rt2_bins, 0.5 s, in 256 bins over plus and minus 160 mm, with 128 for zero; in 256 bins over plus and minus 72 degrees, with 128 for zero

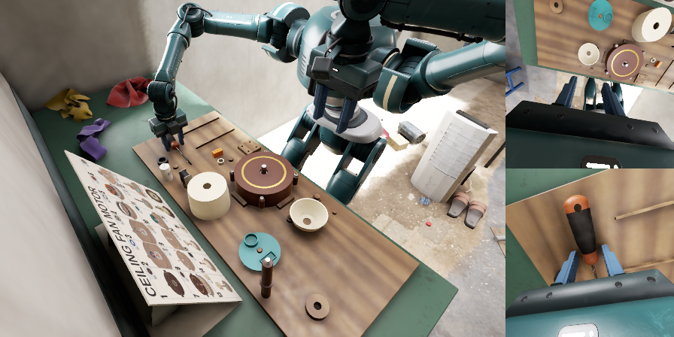R 501 -293 851, -1 -5 -100, -100 6 1, 44. L 388 224 1175, 1 -2 -100, -2 -100 2, 46. Base. Camera 784 460 1485, -46 -54 -71, -75 66 -1

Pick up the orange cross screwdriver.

0 128 128 128 128 128 128 222 128 128 128 128 128 128 149 128 128 128
